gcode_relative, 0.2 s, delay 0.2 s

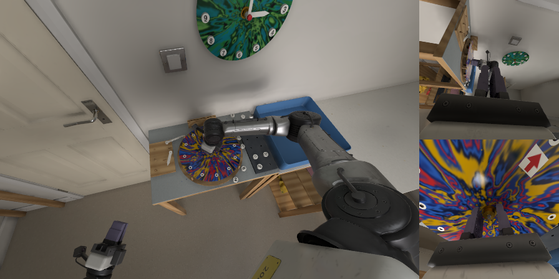R 447 -275 38, 8 2 -100, 28 -96 0, 29. L 418 164 118, 57 -82 2, -1 1 100, 8. Base. Head -43 59. Camera 209 -46 692, 37 -35 -86, -69 -73 0

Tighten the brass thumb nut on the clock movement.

T1 G91 G1 X0.0 Y0.0 Z-0.2 A0.0 B0.0 C23.9 S28.8
T2 G91 G1 X0.0 Y0.0 Z0.0 A0.0 B0.0 C0.0 S9.0
